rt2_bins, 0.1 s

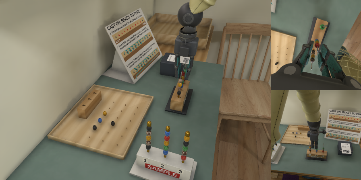R 630 -321 954, 0 0 -100, -100 -9 0, 26. Base. Camera 454 513 1443, 35 -75 -57, -91 -42 0

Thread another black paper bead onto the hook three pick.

0 128 128 137 128 128 128 196 128 128 128
